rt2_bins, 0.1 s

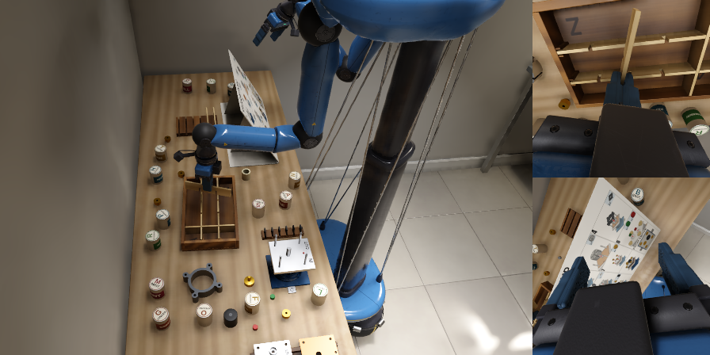R 511 -58 1199, 47 17 -87, 4 -98 -17, 94. L 271 461 941, 0 0 -100, -53 85 0, 4. Base. Camera -536 1106 2017, 46 -54 -71, -73 -69 5

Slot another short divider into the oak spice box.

0 128 128 128 128 128 128 0 117 137 126 129 128 145 255 128 128 128
